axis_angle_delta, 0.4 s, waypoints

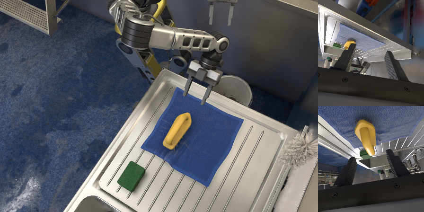R 415 -376 1042, -5 -70 -71, 100 -7 0, 61. L 370 -52 1077, 24 -66 -71, 94 34 0, 60. Camera 621 -852 2026, -28 35 -89, 88 47 -8

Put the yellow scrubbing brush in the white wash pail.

right position: -1.5 -4.9 -6.3; rotation: -0.03 0.11 0.99 0.8; gripper: 5.7
left position: 0.0 0.0 0.0
